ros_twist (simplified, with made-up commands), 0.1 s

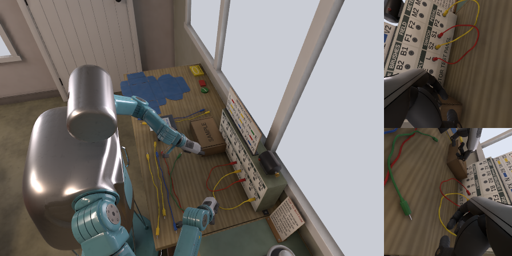R 463 -182 830, 37 -19 -91, 48 88 2, 7, tips 18 31 106, 18 63 108, 7 43 74. L 473 152 830, 21 37 -91, -88 47 -1, 12, tips 18 -28 107, 18 -67 107, 7 -43 74. Base. Camera 225 -551 1800, 22 65 -73, 96 -29 3

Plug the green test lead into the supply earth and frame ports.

right_twist: {linear: {x: 0.000, y: 0.000, z: 0.000}, angular: {x: 0.00, y: 0.00, z: 0.00}}
right_gripper: {position: 0.007}
right_thumb: {thumb_x: 0.000, thumb_y: 0.000, thumb_z: 0.000}
right_index: {index_x: 0.000, index_y: 0.000, index_z: 0.000}
right_middle: {middle_x: 0.000, middle_y: 0.000, middle_z: 0.000}
left_twist: {linear: {x: 0.000, y: 0.000, z: 0.000}, angular: {x: 0.00, y: 0.00, z: 0.00}}
left_gripper: {position: 0.013}
left_thumb: {thumb_x: 0.000, thumb_y: 0.000, thumb_z: 0.000}
left_index: {index_x: 0.000, index_y: 0.000, index_z: 0.000}
left_middle: {middle_x: 0.000, middle_y: 0.000, middle_z: 0.000}
cmd_vel: {linear: {x: -0.170, y: 0.121}, angular: {z: 0.01}}
